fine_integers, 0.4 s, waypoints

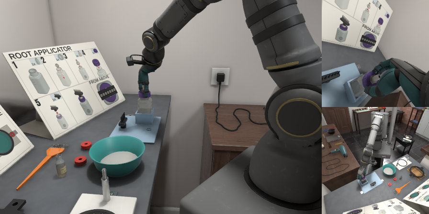R 554 -57 119, 0 2 -100, 88 -47 -2, 36, tips 13 15 104, 20 64 105, 6 63 105. Base. Camera -40 439 357, 67 -65 -36, -70 -72 0
55374,-5716,11945,-26742,-16057,-119,3550,1323,1525,10434,1994,6371,10520,564,6299,10480,0,0,0

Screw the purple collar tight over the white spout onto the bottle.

55486,-5808,11954,-31302,-2135,-39,2098,1546,3917,9793,1831,4984,10228,520,5054,10141,-11,0,2
